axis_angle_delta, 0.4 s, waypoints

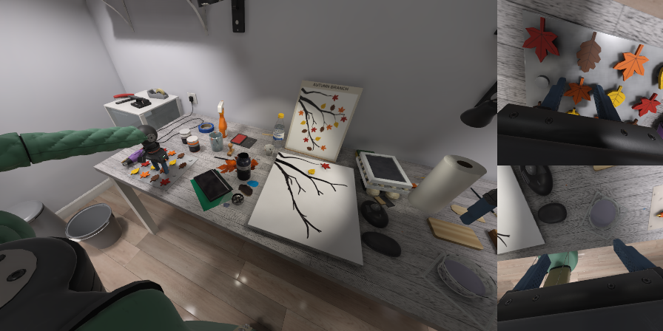R 523 -422 1041, 0 0 -100, 0 -100 0, 110. L 598 687 789, 0 0 -100, 3 100 0, 50. Base. Head 21 41. Camera 137 31 1396, 71 27 -66, 35 -93 0

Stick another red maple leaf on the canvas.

right position: 0.0 0.0 0.0
left position: -0.1 0.0 0.0; rotation: 0.92 0.39 0.04 0.5; gripper: 1.0
base: 0.0 0.0 0.0
